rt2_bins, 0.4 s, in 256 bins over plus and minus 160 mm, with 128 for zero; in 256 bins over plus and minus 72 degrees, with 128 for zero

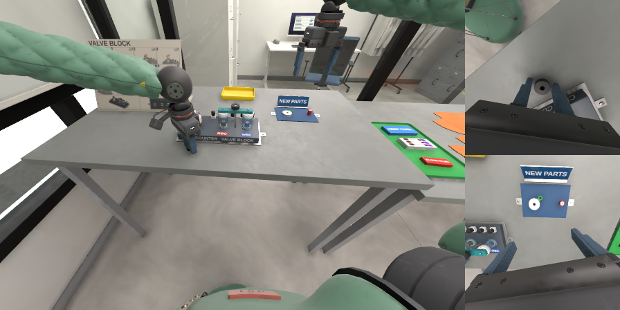R 681 -395 1064, 0 0 -100, 0 -100 0, 110. L 573 58 873, 0 0 -100, 88 48 0, 39. Camera 142 -17 1229, 71 -12 -69, -17 -99 0

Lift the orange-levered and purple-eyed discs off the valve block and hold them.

0 128 128 128 128 128 128 0 128 128 140 128 127 127 122
